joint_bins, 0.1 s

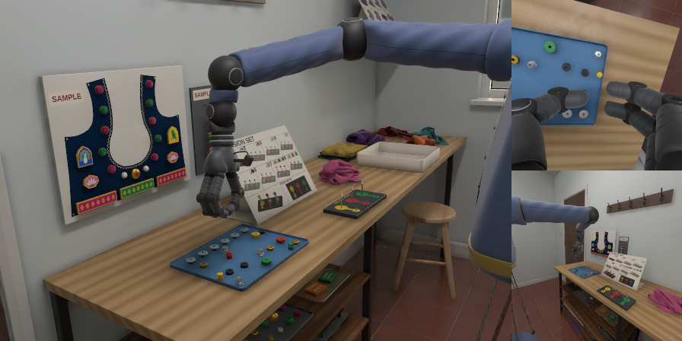R joints 97 13 -102 90 -71 15 70, 753 121 168, -12 17 -98, -13 97 19, 22, tips 0 -23 158, 15 21 160, -15 21 160. Torso joints 731. Camera 3 915 581, 61 -75 -26, -78 -62 -4

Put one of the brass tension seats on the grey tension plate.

131 125 125 127 127 127 128 37 128 128 128 128 128 128 128 128 128 127
